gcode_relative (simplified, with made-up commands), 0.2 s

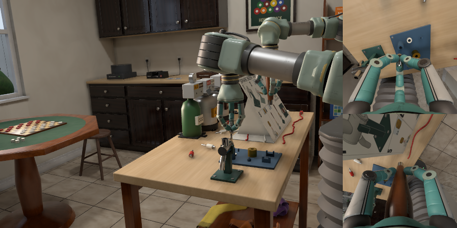R 537 -268 213, 0 0 -100, -99 -16 0, 20, tips 0 -17 145, 16 9 145, -16 9 145. L 544 -11 129, 0 1 -100, 53 -85 0, 4, tips 0 9 146, 9 -5 146, -9 -5 146. Base. Camera -65 847 411, 71 -67 -21, -70 -71 -7

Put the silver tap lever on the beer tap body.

T1 G91 G1 X0.0 Y0.0 Z0.0 A0.0 B0.0 C0.0 S5.2
T2 G91 G1 X-11.0 Y21.2 Z33.9 A0.0 B0.0 C0.0 S0.9
